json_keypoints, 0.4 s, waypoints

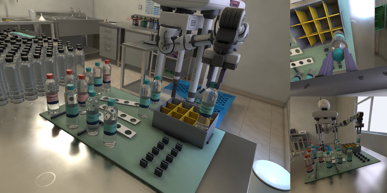R 532 444 279, 0 0 -100, -19 98 0, 25. Base. Camera 1187 700 513, -67 -60 -43, -70 71 11
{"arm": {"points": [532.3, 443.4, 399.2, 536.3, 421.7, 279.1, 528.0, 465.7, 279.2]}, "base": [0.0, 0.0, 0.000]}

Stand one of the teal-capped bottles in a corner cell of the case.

{"arm": {"points": [531.4, 443.4, 355.9, 533.3, 433.8, 235.8, 529.5, 453.5, 235.9]}}
